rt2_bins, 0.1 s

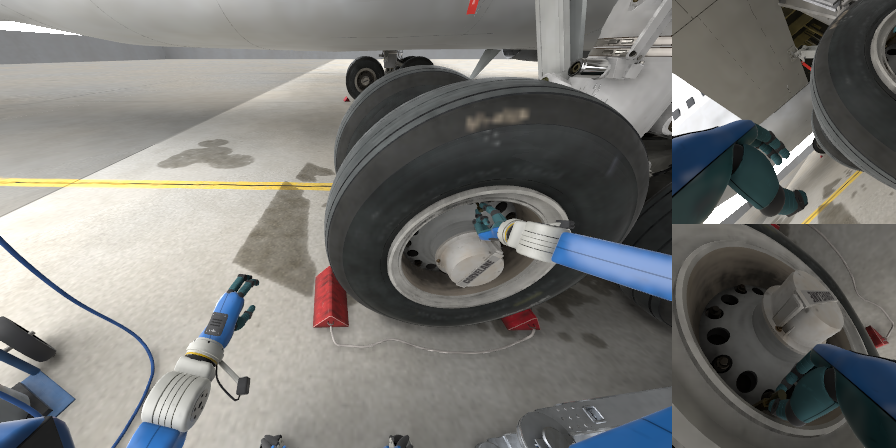R 693 -429 690, 98 -1 21, 21 7 -98, 2, tips 15 35 124, 16 59 126, 7 45 63. L 470 207 583, 81 -13 -58, -57 9 -82, 49, tips 15 -15 124, 21 -79 125, 4 -80 125. Base. Head 0 37. Camera 138 -1 1058, 80 0 -61, 0 -100 0

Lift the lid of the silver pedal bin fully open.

0 127 128 128 128 128 128 254 128 128 128 128 128 128 128 128 128 128 128 128 128 128 128 123 128 128 128 128 128 128 128 128 128 128 128 128 128 128
